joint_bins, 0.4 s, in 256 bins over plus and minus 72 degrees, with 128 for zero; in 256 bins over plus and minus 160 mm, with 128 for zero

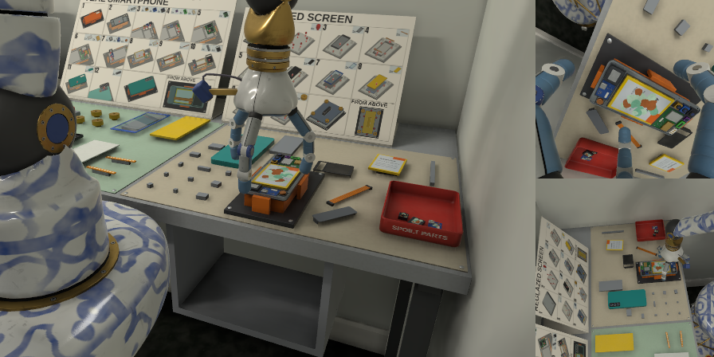R joints -14 6 -37 131 6 46 -38, 355 -109 68, -1 2 -100, 98 19 0, 118, tips 0 -68 147, 58 33 146, -58 33 146. Torso joints 433. Base. Camera -152 -419 324, 78 46 -42, 52 -85 3

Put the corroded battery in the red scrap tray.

128 131 129 125 130 129 127 186 128 135 128 123 125 128 133 125 128 128 128 128 128
